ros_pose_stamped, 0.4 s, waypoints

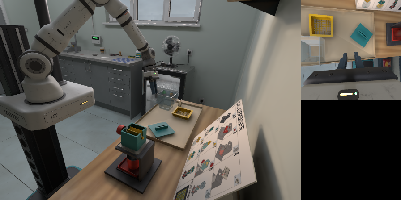R 430 407 993, 35 -21 -91, 3 -97 23, 22. Base. Camera 791 -349 1322, -42 81 -42, 88 47 4
pose: {position: {x: 0.4297, y: 0.4068, z: 0.9930}, orientation: {x: 0.978, y: 0.035, z: 0.175, w: 0.111}}
gripper: {position: 0.0224}
base: {forward: 0.0000, left: 0.0000, turn_left: 0.000}

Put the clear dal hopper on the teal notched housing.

pose: {position: {x: 0.4497, y: 0.5037, z: 0.9809}, orientation: {x: 0.994, y: -0.022, z: 0.108, w: 0.007}}
base: {forward: 0.0002, left: 0.0000, turn_left: 0.000}
